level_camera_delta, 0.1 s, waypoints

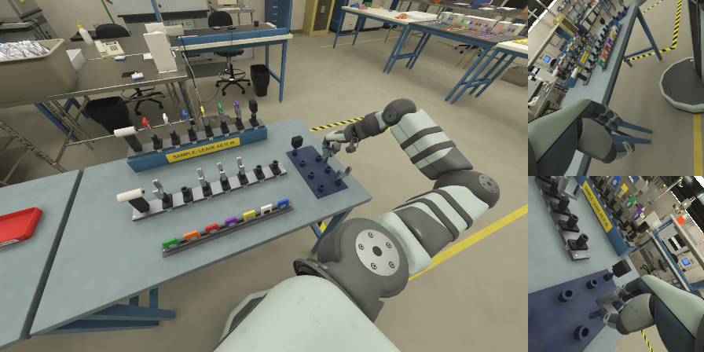R 256 480 515, 1 100 0, -64 1 77, 12, tips 13 27 104, 17 51 105, 4 52 104, -11 50 102. L -459 443 -282, -2 99 -12, -20 -12 -97, 30, tips 13 -18 104, 17 -60 105, 3 -60 105, -11 -61 103. Base. Head -41 50. Camera 602, 0 77 64, 100 0 0

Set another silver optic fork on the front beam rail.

R483494499500490500488t500510497i500492498m500500500r500499500 L499501500500501500499t499500500i500500500m500500500r500500500 B500500500
